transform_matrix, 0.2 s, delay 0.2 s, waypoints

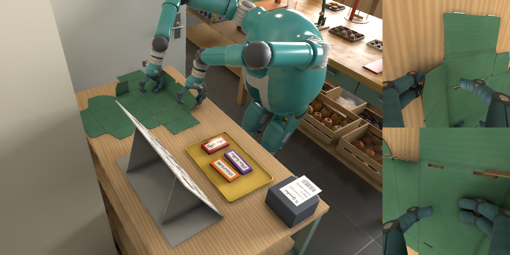R 587 -204 13, 34 11 -94, -88 -31 -35, 43, tips 0 -31 130, 12 29 130, -12 29 130. L 481 -17 27, 32 0 -95, 95 0 32, 44, tips 0 31 130, 12 -30 131, -12 -30 131. Base. Camera 1040 992 888, -38 -66 -65, -87 48 2
right matrix: 0.332 -0.882 0.335 0.587 -0.943 -0.314 0.107 -0.204 0.011 -0.352 -0.936 0.013; gripper: 0.043; thumb: 0.000 -0.031 0.130; index: 0.012 0.029 0.130; middle: -0.012 0.029 0.130
left matrix: 0.002 0.946 0.325 0.481 1.000 -0.003 0.002 -0.017 0.002 0.325 -0.946 0.027; gripper: 0.044; thumb: 0.000 0.031 0.130; index: 0.012 -0.030 0.131; middle: -0.012 -0.030 0.131
base: 0.000 0.000 0.000

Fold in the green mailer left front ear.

right matrix: 0.322 -0.882 0.346 0.587 -0.947 -0.304 0.105 -0.204 0.013 -0.361 -0.933 0.000; gripper: 0.049; thumb: 0.000 -0.030 0.129; index: 0.012 0.034 0.133; middle: -0.012 0.038 0.134
left matrix: 0.455 0.842 0.289 0.512 0.890 -0.433 -0.139 -0.031 0.008 0.320 -0.947 0.041; index: 0.012 -0.031 0.131; middle: -0.012 -0.029 0.131
